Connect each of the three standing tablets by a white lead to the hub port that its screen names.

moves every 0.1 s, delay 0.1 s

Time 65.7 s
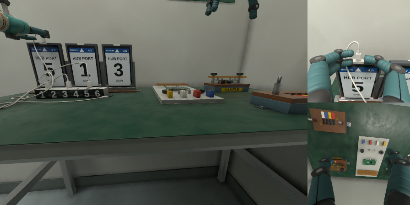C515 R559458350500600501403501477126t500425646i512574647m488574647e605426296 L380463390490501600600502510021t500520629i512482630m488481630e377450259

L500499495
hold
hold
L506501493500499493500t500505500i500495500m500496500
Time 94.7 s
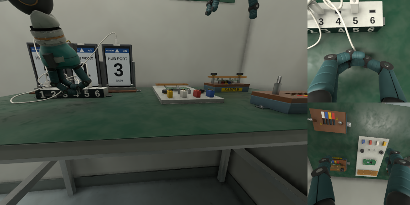C515 R559458350501600501403501477126t500425646i512574647m488574647e605426296 L440517346498590543600501501000t500494620i512505625m488498633e386451271

Lt500491495m500520481
Lt500491495
hold
Lt500491495m500519481
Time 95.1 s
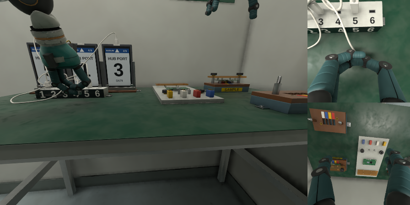C515 R559458350501600501403501477126t500425646i512574647m488574647e605426296 L440517346498590543600501501000t500493620i512505626m488500633e386451271

L501500498499500500500
L502501494496500500500
L504503489493500500500
L506505484491500500500t500491494
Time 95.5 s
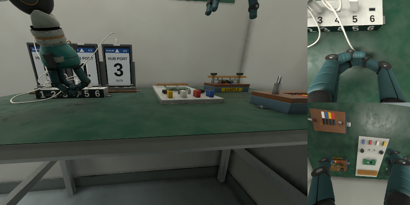C515 R559458350501600501403501477126t500425646i512574647m488574647e605426296 L441517345498591541600501501000t500492621i512505626m488500634e387451272

L508505479489500500500
L510506474487500499500
L511506471486500499500
L511506470486500499500e505497504
